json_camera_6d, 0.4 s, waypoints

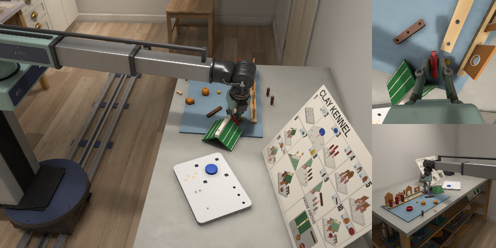R 176 -27 1227, -3 56 83, 97 -19 16, 22. Camera 826, -4 -75 -66
{"arm": {"position": [0.176, -0.027, 1.227], "rotation": [-0.250, -0.807, 0.536, 0.968, -0.193, 0.161], "gripper": 0.022}}

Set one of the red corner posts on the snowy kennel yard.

{"arm": {"position": [0.176, -0.025, 1.230], "rotation": [-0.250, -0.807, 0.536, 0.968, -0.193, 0.161], "gripper": 0.010}}
